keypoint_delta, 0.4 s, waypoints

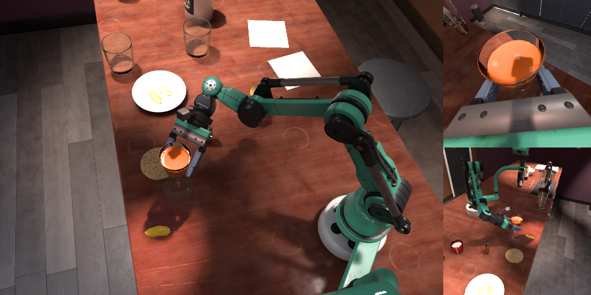R -51 678 368, -40 53 -75, -88 0 47, 53. Camera 810, 5 85 52, 100 -6 0

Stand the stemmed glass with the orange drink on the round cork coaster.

R469502551473500508489499516
